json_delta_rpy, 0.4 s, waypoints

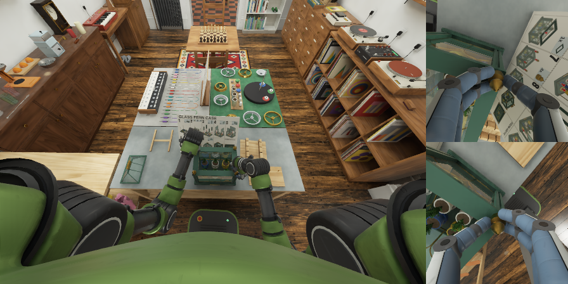R 365 -117 208, -1 0 -100, -71 -70 0, 11, tips 0 -16 145, 12 10 145, -12 14 146. L 516 129 208, -1 1 -100, 97 26 0, 11, tips 0 16 145, 12 -12 146, -12 -12 146. Base. Camera 103 5 986, 51 3 -86, 5 -100 0

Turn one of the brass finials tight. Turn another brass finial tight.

{"right": {"position": {"x": -1.4, "y": -0.7, "z": 0.4}, "rotation": {"roll": 0.0, "pitch": -0.4, "yaw": -4.6}, "grip": 0.00, "thumb": {"thumb_x": 0.0, "thumb_y": 21.7, "thumb_z": -10.0}, "index": {"index_x": 0.0, "index_y": -11.0, "index_z": -5.2}, "middle": {"middle_x": 0.0, "middle_y": -16.8, "middle_z": -7.1}}, "left": {"position": {"x": -1.8, "y": -0.9, "z": 1.3}, "rotation": {"roll": -0.4, "pitch": -0.2, "yaw": -4.7}, "grip": 0.00, "thumb": {"thumb_x": 0.0, "thumb_y": -22.5, "thumb_z": -10.7}, "index": {"index_x": 0.0, "index_y": 14.7, "index_z": -6.2}, "middle": {"middle_x": 0.0, "middle_y": 13.5, "middle_z": -5.8}}, "base": {"forward": -0.2, "left": 0.0, "turn_left": 0.0}}
